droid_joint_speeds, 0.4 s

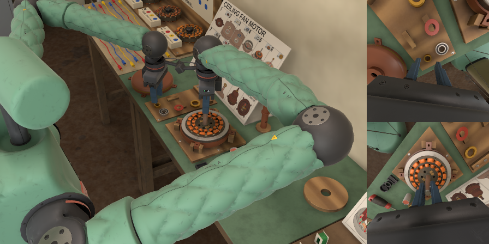R joints 113 15 -100 108 -70 79 -59, 611 154 120, -1 1 -100, 52 86 0, 15. L joints 123 75 -118 134 98 -87 11, 534 362 55, 0 0 -100, -72 -69 0, 37. Torso joints 444. Camera 59 -757 963, 35 68 -65, 89 -46 -1

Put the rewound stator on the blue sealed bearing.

[0.00, 0.00, 0.00, 0.00, 0.00, 0.00, 0.00, 1.00, -0.07, 0.01, -0.02, 0.01, -0.07, 0.05, 0.00, 0.66, 0.000]
